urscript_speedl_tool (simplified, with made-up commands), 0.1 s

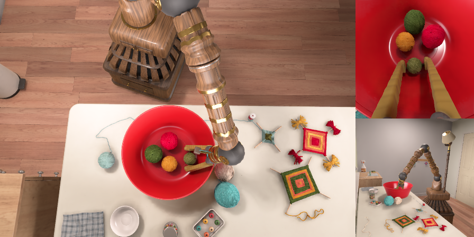R 45 1179 92, -44 90 0, 0 0 100, 71. Camera 1218, -1 97 24, 100 1 0

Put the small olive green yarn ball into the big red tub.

speedl(in_tool([0.000, 0.000, 0.000, 0.00, 0.00, 0.00]), a=5)
rq_move(175)
